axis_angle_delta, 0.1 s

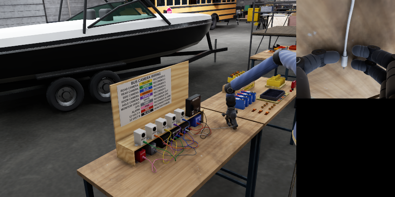R 403 -893 4, -11 -12 -99, 40 -91 6, 21, tips 0 -23 158, 15 21 159, -15 22 160. Base. Camera 553 1134 1012, 26 -90 -35, -97 -26 -5

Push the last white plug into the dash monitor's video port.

position: 0.0 -0.1 0.0; rotation: -0.27 0.92 0.27 0.1; gripper: 1.4; thumb: 0.0 0.4 0.1; index: 0.0 -0.4 0.1; middle: 0.0 -0.5 0.0
base: 0.0 0.0 0.0
